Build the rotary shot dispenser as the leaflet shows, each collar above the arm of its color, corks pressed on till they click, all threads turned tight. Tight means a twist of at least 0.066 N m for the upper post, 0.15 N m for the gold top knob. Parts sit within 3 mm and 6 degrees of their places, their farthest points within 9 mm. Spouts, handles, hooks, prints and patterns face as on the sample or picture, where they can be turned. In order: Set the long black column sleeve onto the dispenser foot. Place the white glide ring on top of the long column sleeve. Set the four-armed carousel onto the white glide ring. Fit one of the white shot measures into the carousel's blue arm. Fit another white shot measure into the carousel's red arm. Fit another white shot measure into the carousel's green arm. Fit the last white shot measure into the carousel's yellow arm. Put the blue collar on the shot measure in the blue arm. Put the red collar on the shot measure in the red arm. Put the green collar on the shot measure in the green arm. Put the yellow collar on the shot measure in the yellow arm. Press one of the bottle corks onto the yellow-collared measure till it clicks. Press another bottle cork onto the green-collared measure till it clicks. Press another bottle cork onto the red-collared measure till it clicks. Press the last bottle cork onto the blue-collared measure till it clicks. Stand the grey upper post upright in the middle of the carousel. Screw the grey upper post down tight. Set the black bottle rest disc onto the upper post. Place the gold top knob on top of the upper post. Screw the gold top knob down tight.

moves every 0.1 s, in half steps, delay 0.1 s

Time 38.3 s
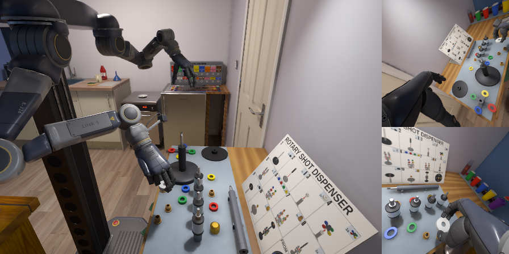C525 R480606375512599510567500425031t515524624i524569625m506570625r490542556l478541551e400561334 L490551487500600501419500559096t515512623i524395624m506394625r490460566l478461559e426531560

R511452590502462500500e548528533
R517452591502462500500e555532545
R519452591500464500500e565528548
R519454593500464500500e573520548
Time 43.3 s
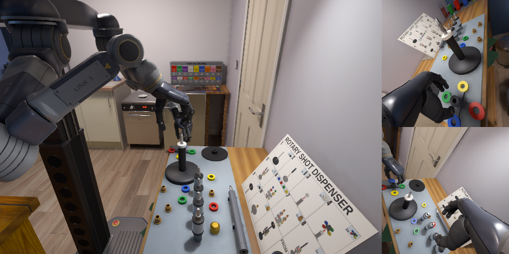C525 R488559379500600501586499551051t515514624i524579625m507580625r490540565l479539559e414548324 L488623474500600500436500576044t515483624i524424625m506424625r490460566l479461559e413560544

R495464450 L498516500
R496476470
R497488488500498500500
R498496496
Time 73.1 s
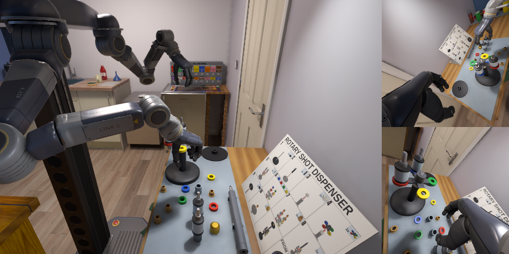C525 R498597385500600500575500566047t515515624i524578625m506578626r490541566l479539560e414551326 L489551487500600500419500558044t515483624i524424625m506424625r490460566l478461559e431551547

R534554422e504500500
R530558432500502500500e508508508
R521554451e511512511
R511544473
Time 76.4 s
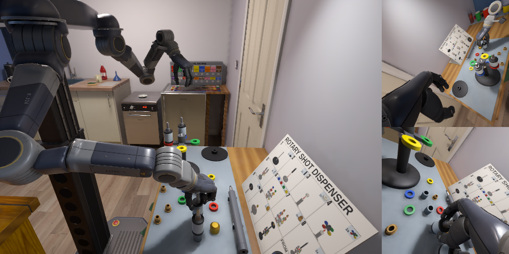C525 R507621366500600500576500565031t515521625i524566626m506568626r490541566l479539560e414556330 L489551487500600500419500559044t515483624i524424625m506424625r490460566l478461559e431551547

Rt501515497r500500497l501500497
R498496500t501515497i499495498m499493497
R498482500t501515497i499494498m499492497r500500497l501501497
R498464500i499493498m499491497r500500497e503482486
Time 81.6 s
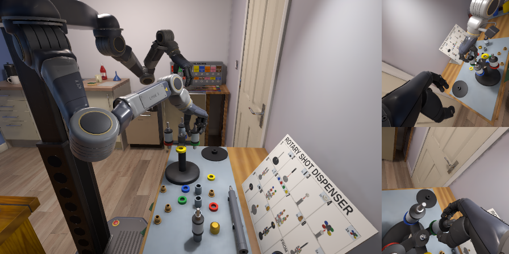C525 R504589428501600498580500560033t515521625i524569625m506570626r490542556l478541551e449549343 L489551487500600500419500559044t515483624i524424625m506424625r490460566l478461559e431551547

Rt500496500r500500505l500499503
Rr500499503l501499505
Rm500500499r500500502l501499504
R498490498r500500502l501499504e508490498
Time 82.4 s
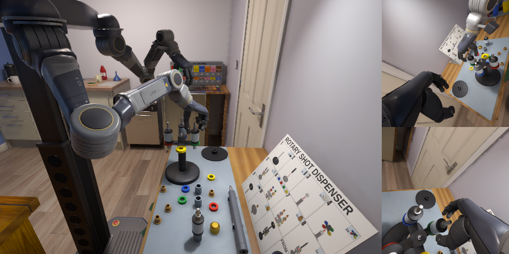C525 R504584428501600498580500560047t515516625i524578625m506578625r490540564l479539559e451546342 L489551487500600500419500559044t515483624i524424625m506424625r490460566l478461559e431551547

R502480462
R504496434500498500500
R501510412e441498449
R498520400502498502500e429498448
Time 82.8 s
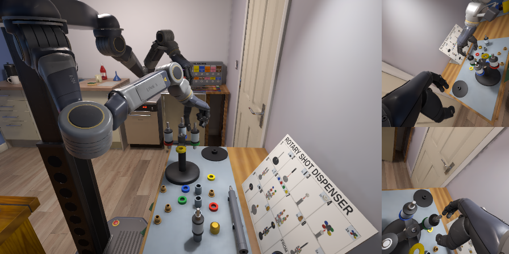C525 R505579420502600498580500560047t515516625i524578625m506578625r490540565l479539559e447545337 L489551488500600500419500559044t515483624i524424625m506424625r490460566l478461559e431551547

R496524398502496502500e425500454
R494528400e426502462
R494530402500498500500e430502470
R495532404500498500500e435502478
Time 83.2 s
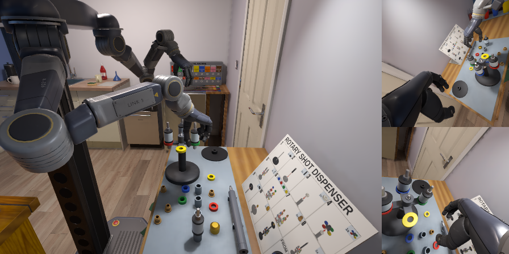C525 R505585398501600499579500562047t515516625i524578625m506578625r490540566l479539559e430545327 L489551487500600500419500559044t515483624i524424625m506424625r490460566l478461559e431551547

R493536404500496500500e441502483
R493538404
R495542404500498500500
R497544408500496502500
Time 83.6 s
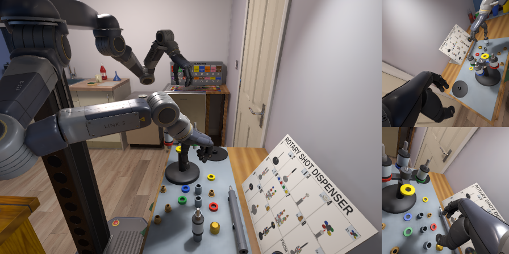C525 R504593377501600500578499563047t515516625i524578625m506578625r490540566l479539559e416546323 L489551487500600500419500559044t515483624i524424625m506424625r490460566l478461559e431551547

R501548410
R503554418e492510506
R506562430498498500500e502512508
R505556450e509514512
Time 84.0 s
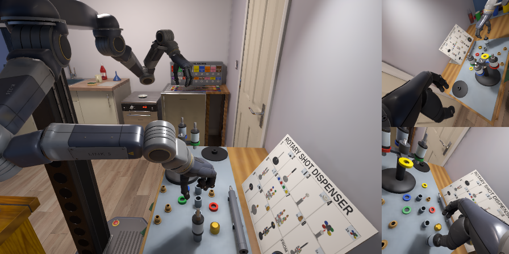C525 R505604357500600501577500564047t515516625i524578625m506578625r490540566l479539559e411548324 L489551487500600500419500559044t515483624i524424625m506424625r490460566l478461559e431551547

R505544474500498500500e511514511
R502528492e508510508
hold
hold
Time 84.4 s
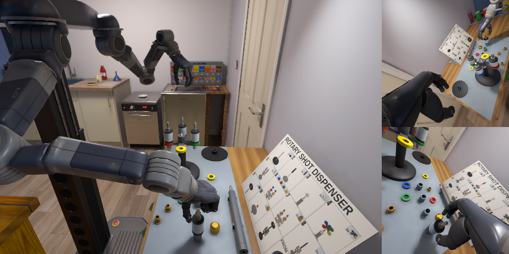C525 R506614350499600501576500565047t515516625i524578625m506578625r490540566l479539559e412551326 L489551487500600500419500558044t515483624i524424625m506424625r490460566l478461559e431551547

R498498500
hold
R498498500
hold
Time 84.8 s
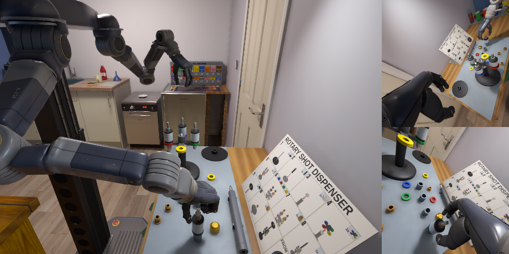C525 R506614350500600500576500565047t515516625i524578625m506578625r490540566l479539559e412551326 L489551487500600500419500559044t515483624i524424625m506424625r490460566l478461559e431551547

hold
R498498502
hold
R498498502
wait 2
R498512500
R498528500
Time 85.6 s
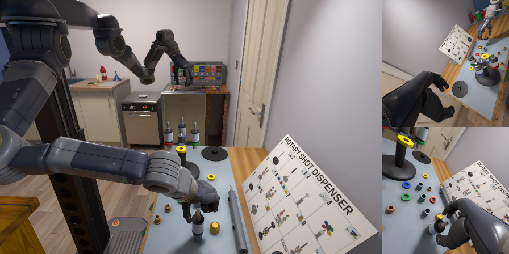C525 R506614350500600500576500565047t515516625i524578625m506578625r490540566l479539559e412551326 L489551487500600500419500559044t515483624i524424625m506424625r490460566l478461559e431551547

R498532502
R498528500
R498516500
hold
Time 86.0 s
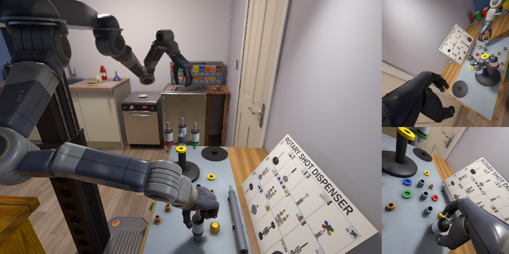C525 R506621350499600500576500565047t515516625i524578625m506578625r490540566l479539559e413554328 L489551487500600500419500559044t515483624i524424625m506424625r490460566l478461559e431551547

hold
Rt500505500i500496500m500496500
Ri500495500
Rt500505500i500495500m500495500
Rt500505500i500495500m500496500
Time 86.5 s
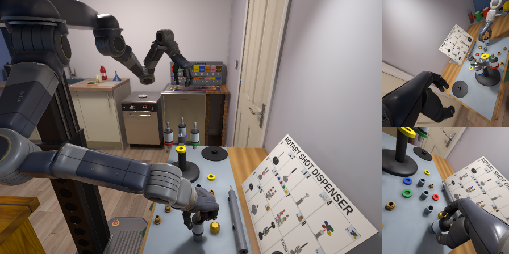C525 R506621350500600500576500565040t515519625i524574625m506574625r490540566l479539559e413554328 L489551487500600500419500559044t515483624i524424625m506424625r490460566l478461559e431551547

Rt500505500i500495500m500496500
Ri500495500m500496500
Rt500505500i500495500m500496500
Rt500501500i500497500m500495500
Rt500504499m500499500
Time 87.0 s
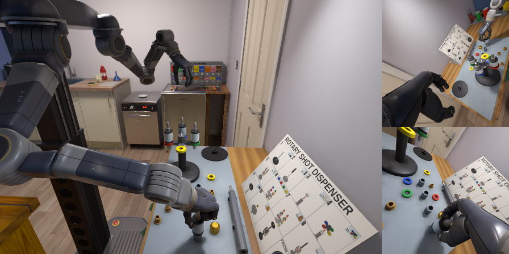C525 R506621350500600500576500565030t515524625i524568626m506569625r490540566l479539559e413554328 L489551487500600500419500559044t515483624i524424625m506424625r490460566l478461559e431551547

Rt501512497i499495498m500496498r500500499l500500499
Rt502520494i499492497m500494497r500500497l501500497
Rt502521494i499490497m500491497
R498496502r500500497
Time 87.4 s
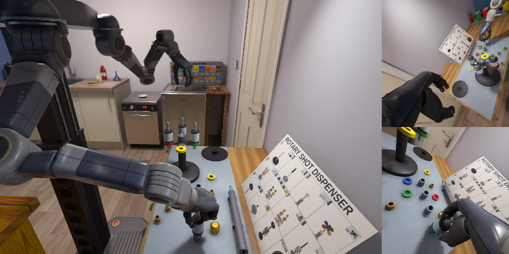C525 R506621350500600500576500565028t515526624i524568625m506569625r490540564l479539558e413554328 L489551487500600500419500559044t515483624i524424625m506424625r490460566l478461559e431551547

R498482502i498489498r500500497l501501498
R498462500l501500498
R496440502r500500497l500500498e495472480
R495424512i499489497m499491497r500501497l500500498e495466476
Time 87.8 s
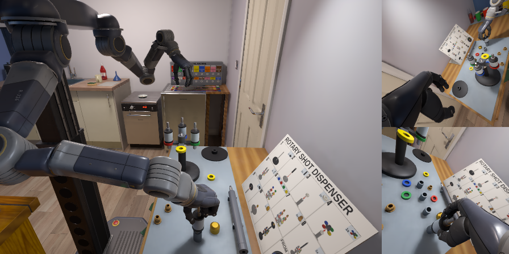C525 R506616350500600500576500565027t515526624i524568626m507569625r490540561l479539555e413553327 L489551487500600500419500559044t515483624i524424625m506424625r490460566l478461559e431551547

R490420535e495470478
R485424557500498500500r500501498l500501498e495476482
R480432575e501480488
R479440585r500501498e508482492
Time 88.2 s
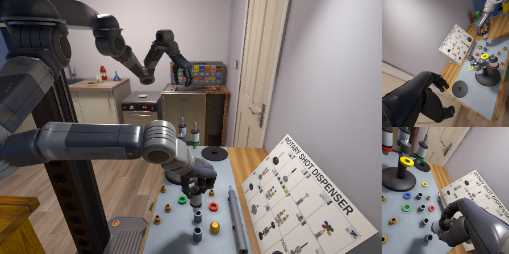C525 R504599359500600500575500566027t515526624i524568626m506568625r490541558l479540553e411546323 L489551487500600500419500559044t515483624i524424625m506424625r490460566l478461559e431551547

R477448591500498500500e514486493
R475452594l500501499e524490497
R475454594e532492500
R477458595r499501499e540494504
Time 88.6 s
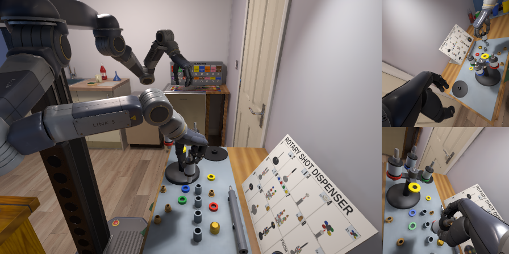C525 R499588379500600499574500567027t515526624i524568626m506568625r490542556l478541552e414543321 L489551487500600500419500559044t515483624i524424625m506424625r490460566l478461559e431551547

R475460596500498500500e551496509
R475460596e559496515
R475464596502498500500e565498520
R477470591e565500524
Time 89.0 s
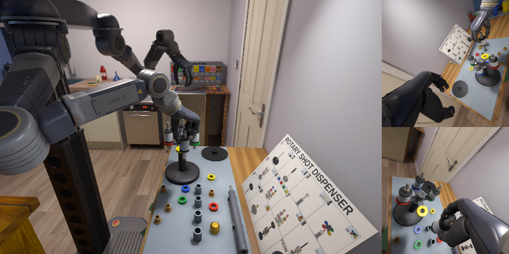C525 R494579400500600499574500568027t515526624i524568626m506568625r490543556l478541551e424542323 L489551487500600500419500558044t515483624i524424625m506424625r490460566l478461559e431551547

R480480573
R485492551
R491506527
R494514508500498500500
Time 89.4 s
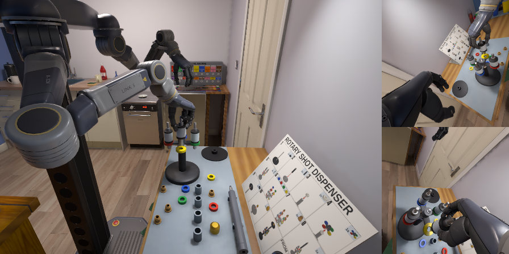C525 R491576414500600500573500568027t515526624i524568626m506568625r490543556l478541551e436542328 L489551487500600500419500559044t515483624i524424625m506424625r490460566l478461559e431551547

R496512500
hold
hold
hold
hold
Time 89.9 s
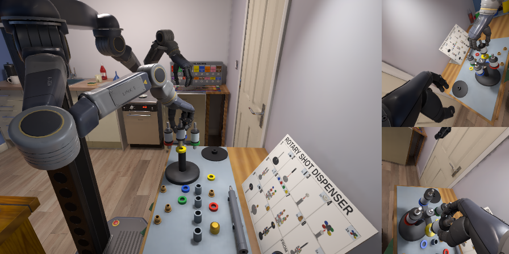C525 R490578415500600500573500568027t515526624i524568626m506568625r490543556l478541551e436544329 L489551487500600500419500559044t515483624i524424625m506424625r490460566l478461559e431551547

hold
R498500498
R498500496
hold
hold
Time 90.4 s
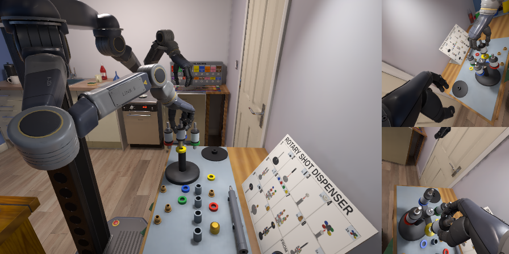C525 R491579414500600500573500568027t515526624i524568626m506568625r490543556l478541551e435544329 L489551487500600500419500559044t515483624i524424625m506424625r490460566l478461559e431551547

hold
R498506500500500498500
R498514500502500498500
R496518500
R496518500
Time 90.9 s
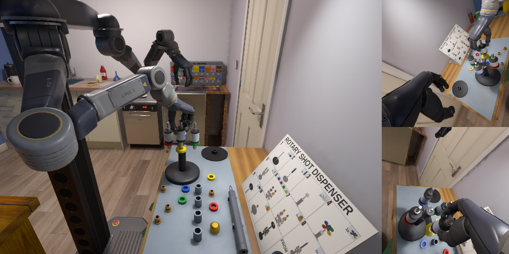C525 R491580414501600500573499568027t515526624i524568626m506568625r490543556l478541551e434545329 L489551487500600500419500559044t515483624i524424625m506424625r490460566l478461559e431551547

R498518500500502500500
R498518498
R496516498
R496516500500502500500
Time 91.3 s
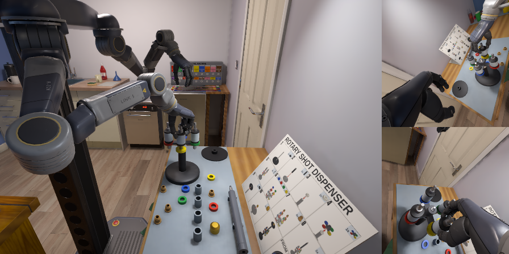C525 R491584414501600501573499568027t515526624i524568626m506568625r490543556l478541551e432547329 L489551487500600500419500559044t515483624i524424625m506424625r490460566l478461559e431551547

R498518500
R498516500
R498510500
hold
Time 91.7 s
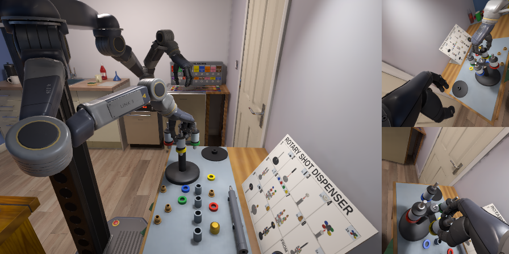C525 R490588414501600501574499567027t515526624i524568626m506568625r490543556l478541551e431549330 L489551487500600500419500559044t515483624i524424625m506424625r490460566l478461559e431551547

hold
Rt501514497i498492498m500493498
Rt500505499i499497499m500498499
Rt500499500i500501500m500501500
Rt500498500i501502500m500502500
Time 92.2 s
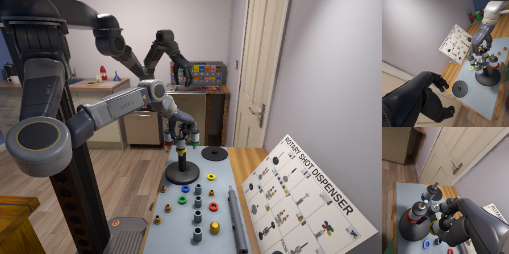C525 R490589415501600501574499567028t515525624i524568625m506568625r490543556l478541551e430549330 L489551487500600500419500559044t515483624i524424625m506424625r490460566l478461559e431551547

Rt500497500i501503500m500503500
Rt500496500i500504500m500504500
Rt500493500i500508500m500508500r500500503l500499502
Rm500506500r500499504l501498505
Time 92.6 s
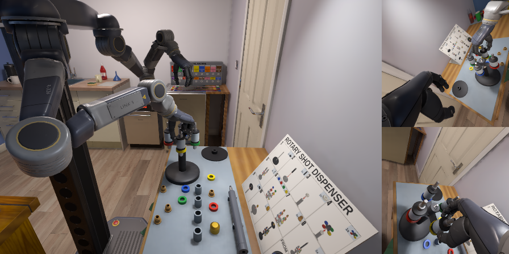C525 R490589415501600501574499567034t515522624i524571626m506572625r490543556l478541551e431549330 L489551487500600500419500559044t515483624i524424625m506424625r490460566l478461559e431551547

Rr500498507l500499504
Ri499501500r500499504
R496496498r500501503l500500502
R496484498r500500502e508488496
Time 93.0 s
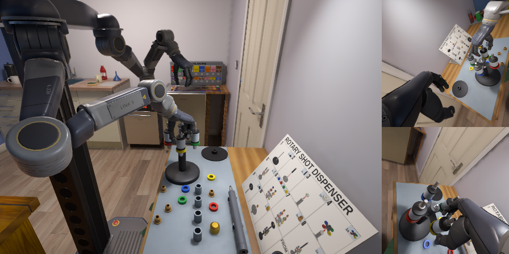C525 R490589415501600501574499567046t515516624i524577626m506578625r490541562l478540555e431549330 L489551487500600500419500559044t515483624i524424625m506424625r490460566l478461559e431551547

R498470500
R498460500r500500502l501500502
R500462498500502500500r500500502
R506482492500504500500
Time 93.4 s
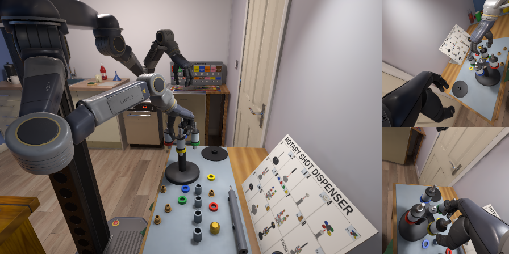C525 R490583414501600501574499567046t515516624i523577626m506578625r490541564l478540557e433547329 L489551487500600500419500559044t515483624i524424625m506424625r490460566l478461559e431551547

R511508483500506500500r500499501l500500501
R518538469500508500500
R520560461500510500500
R517574455500512500500e458522498
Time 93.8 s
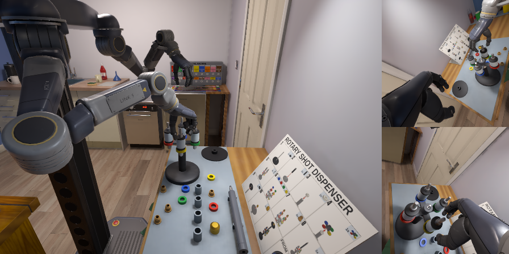C525 R493585411500600500577499564046t515516624i523577626m506578625r490541566l478540559e431547329 L489551487500600500419500559044t515483624i524424625m506424625r490460566l478461559e431551547

R513582455500514500500e458524502
R508590461500516498500e457532510
R500594472500516498500
R495594486498514500500
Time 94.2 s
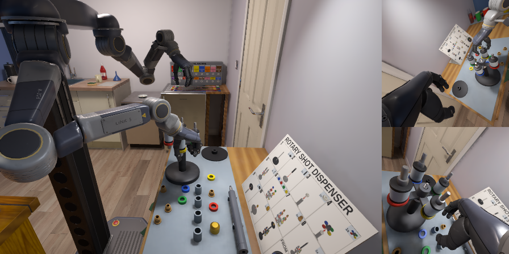C525 R497603401500600501583499555046t515516624i523577626m506578625r490540566l478540559e421553329 L489551487500600500419500559044t515483624i524424625m506424625r490460566l478461559e431551547

R492594498498512500500
R490590509500510500500
R491580513500508500500
R495558510
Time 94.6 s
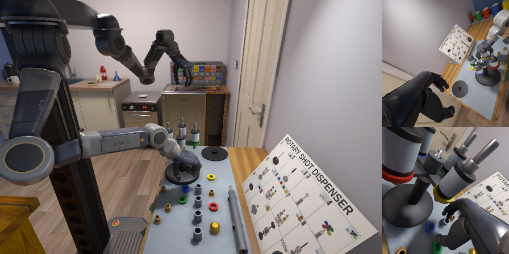C525 R496624400500600500588500547046t515516624i523577626m506578625r490540566l478540559e414562336 L489551487500600500419500559044t515483624i524424625m506424625r490460566l478461559e431551547

R496536504500502500500
R498516500
R498504500
hold
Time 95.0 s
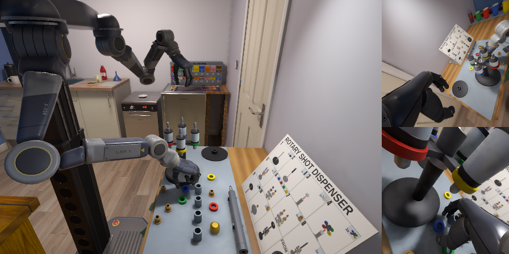C525 R495633402500600500589500545046t515516624i523577626m506578625r490540566l478540559e413566340 L489551487500600500419500559044t515483624i524424625m506424625r490460566l478461559e431551547

hold
R498516498
R498532498
R498524500
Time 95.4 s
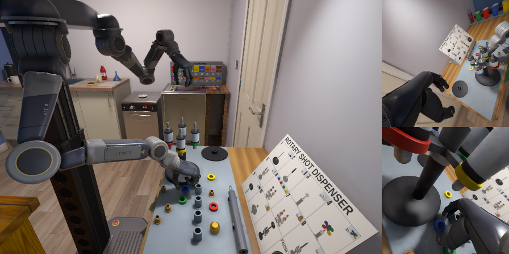C525 R495636402500600500589500545046t515516624i523577626m506578625r490540566l478540559e413566341 L489551487500600500419500559044t515483624i524424625m506424625r490460566l478461559e431551547

R498508500
hold
hold
Rt500504500i500496500m500496500
Rt500505500i500495500m500495500
